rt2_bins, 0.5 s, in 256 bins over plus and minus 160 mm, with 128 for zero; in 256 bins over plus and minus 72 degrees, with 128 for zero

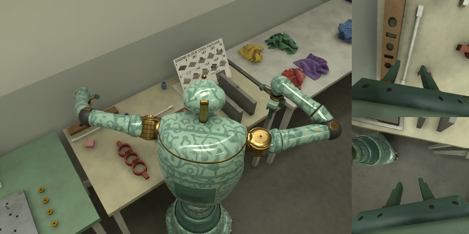R 349 -326 1108, 0 -2 -100, 93 -36 1, 42. L 301 718 919, 0 0 -100, -70 -72 0, 52. Base. Camera -687 -74 2221, 63 16 -76, 20 -98 -4

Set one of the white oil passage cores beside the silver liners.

0 128 128 128 128 128 128 158 127 130 124 128 128 128 135 128 128 128
